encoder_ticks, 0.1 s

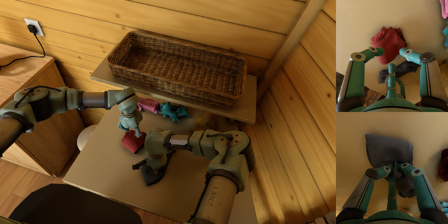R joints 84 17 -123 97 96 -66 83, 450 -77 27, 0 0 -100, 94 34 0, 7, tips 0 -4 146, 10 11 147, -13 8 145. L joints 74 18 -88 84 -143 100 27, 557 65 111, 12 0 -99, 98 -14 12, 40, tips 0 28 146, 24 -14 146, -24 -14 146. Torso joints 393. Base. Camera 118 -174 874, 60 13 -79, 29 -95 7
3003,2247,651,3147,3142,1294,2990,7,0,-4,146,10,11,147,-13,8,145,2886,2258,1051,2999,426,3181,2359,40,0,28,146,24,-14,146,-24,-14,146,393,0,0,2048

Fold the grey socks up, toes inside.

3003,2247,651,3146,3142,1294,2990,23,0,-30,146,24,14,146,-25,14,146,2886,2257,1051,2999,426,3181,2359,40,0,28,147,25,-14,146,-24,-14,146,393,0,0,2048
